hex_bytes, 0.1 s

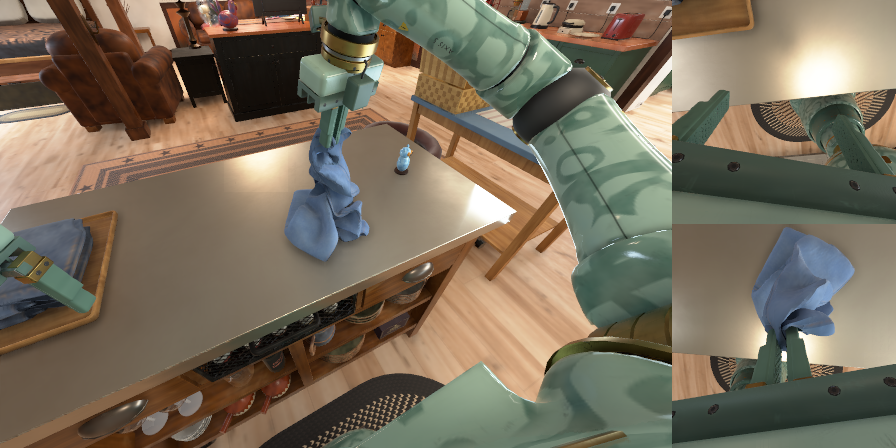R -11 191 390, -19 96 19, 74 2 67, 7. L -366 274 131, 1 100 0, 99 -1 11, 110. Base. Head -26 46. Camera 1354, 0 72 70, 100 0 0

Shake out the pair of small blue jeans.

88076D79F81888F7C8EDA800800800800800800000800800800800800
